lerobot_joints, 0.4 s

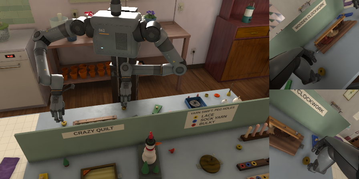R joints 3 74 -33 114 -139 38 -146, 444 -256 67, 0 0 -100, 97 23 0, 41, tips 16 18 124, 26 75 125, 6 75 125, -13 40 67. L joints -4 46 -86 132 -37 -92 101, 231 79 67, 0 -2 -100, -97 -24 0, 40, tips 16 -18 124, 26 -75 125, 6 -75 124, -13 -40 67. Torso joints 755. Base. Camera 1196 339 913, -79 -15 -60, -20 98 1
{"right_j1.pos": 3.3, "right_j2.pos": 74.1, "right_j3.pos": -32.5, "right_j4.pos": 113.5, "right_j5.pos": -138.6, "right_j6.pos": 37.8, "right_j7.pos": -146.1, "right_grip.pos": 42, "right_thumb_x.pos": 16.4, "right_thumb_y.pos": 17.9, "right_thumb_z.pos": 123.9, "right_index_x.pos": 26.1, "right_index_y.pos": 74.7, "right_index_z.pos": 125.0, "right_middle_x.pos": 5.6, "right_middle_y.pos": 75.2, "right_middle_z.pos": 125.2, "right_ring_x.pos": -13.1, "right_ring_y.pos": 40.4, "right_ring_z.pos": 66.7, "left_j1.pos": -3.8, "left_j2.pos": 45.7, "left_j3.pos": -85.9, "left_j4.pos": 132.3, "left_j5.pos": -37.3, "left_j6.pos": -92.5, "left_j7.pos": 100.9, "left_grip.pos": 42, "left_thumb_x.pos": 16.4, "left_thumb_y.pos": -18.4, "left_thumb_z.pos": 123.8, "left_index_x.pos": 26.1, "left_index_y.pos": -75.1, "left_index_z.pos": 124.5, "left_middle_x.pos": 5.6, "left_middle_y.pos": -74.9, "left_middle_z.pos": 124.5, "left_ring_x.pos": -13.1, "left_ring_y.pos": -40.5, "left_ring_z.pos": 66.5, "t1.pos": 754.9, "forward.pos": 0.0, "left.pos": 0.0, "turn_left.pos": 0.0}

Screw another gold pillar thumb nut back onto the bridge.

{"right_j1.pos": 3.4, "right_j2.pos": 71.7, "right_j3.pos": -34.3, "right_j4.pos": 110.8, "right_j5.pos": -139.9, "right_j6.pos": 36.1, "right_j7.pos": -146.9, "right_grip.pos": 42, "right_thumb_x.pos": 16.6, "right_thumb_y.pos": 17.6, "right_thumb_z.pos": 123.9, "right_index_x.pos": 26.3, "right_index_y.pos": 74.5, "right_index_z.pos": 124.9, "right_middle_x.pos": 5.6, "right_middle_y.pos": 74.6, "right_middle_z.pos": 125.1, "right_ring_x.pos": -13.2, "right_ring_y.pos": 40.7, "right_ring_z.pos": 66.5, "left_j1.pos": -4.0, "left_j2.pos": 44.9, "left_j3.pos": -85.8, "left_j4.pos": 128.7, "left_j5.pos": -37.4, "left_j6.pos": -90.2, "left_j7.pos": 102.4, "left_grip.pos": 42, "left_thumb_x.pos": 16.5, "left_thumb_y.pos": -18.5, "left_thumb_z.pos": 123.8, "left_index_x.pos": 25.8, "left_index_y.pos": -75.2, "left_index_z.pos": 124.5, "left_middle_x.pos": 5.6, "left_middle_y.pos": -74.6, "left_middle_z.pos": 124.5, "left_ring_x.pos": -13.2, "left_ring_y.pos": -40.5, "left_ring_z.pos": 66.6, "t1.pos": 754.8, "forward.pos": 0.3, "left.pos": 0.0, "turn_left.pos": 0.0}
